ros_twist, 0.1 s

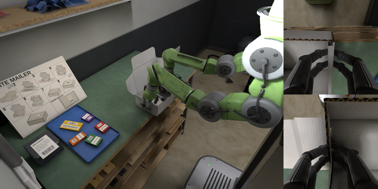R 542 -95 17, 0 0 -100, 2 100 0, 0, tips 18 -6 146, 18 6 146, -18 7 145, -18 -5 145. L 530 136 43, 17 0 -98, 5 100 1, 4, tips 18 10 143, 18 -10 144, -18 -10 144, -18 9 143. Base. Camera 92 735 727, 49 -61 -62, -79 -61 -4

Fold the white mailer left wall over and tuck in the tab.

right_twist: {linear: {x: 0.000, y: 0.000, z: 0.000}, angular: {x: 0.00, y: 0.00, z: 0.00}}
right_gripper: {position: 0.000}
right_thumb: {thumb_x: 0.000, thumb_y: 0.000, thumb_z: 0.000}
right_index: {index_x: 0.000, index_y: 0.000, index_z: 0.000}
right_middle: {middle_x: 0.000, middle_y: 0.000, middle_z: 0.000}
right_ring: {ring_x: 0.000, ring_y: 0.000, ring_z: 0.000}
left_twist: {linear: {x: 0.000, y: 0.006, z: -0.007}, angular: {x: 0.00, y: 0.00, z: 0.00}}
left_gripper: {position: 0.000}
left_thumb: {thumb_x: 0.000, thumb_y: -0.011, thumb_z: -0.005}
left_index: {index_x: 0.000, index_y: 0.010, index_z: -0.005}
left_middle: {middle_x: 0.000, middle_y: 0.010, middle_z: -0.010}
left_ring: {ring_x: 0.000, ring_y: -0.011, ring_z: -0.006}
cmd_vel: {linear: {x: 0.000, y: 0.000}, angular: {z: 0.00}}
